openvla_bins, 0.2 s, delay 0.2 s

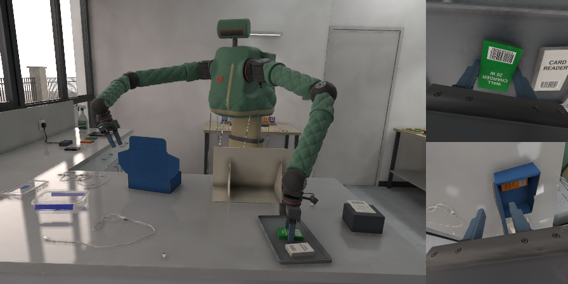R -499 11 1456, 37 92 12, 28 -23 93, 46. L 291 345 1071, -2 97 23, -10 23 -97, 60. Base. Camera 590, 2 -97 -23

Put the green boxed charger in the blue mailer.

128 128 128 128 128 128 106 128 128 128 128 128 128 127 128 128 128
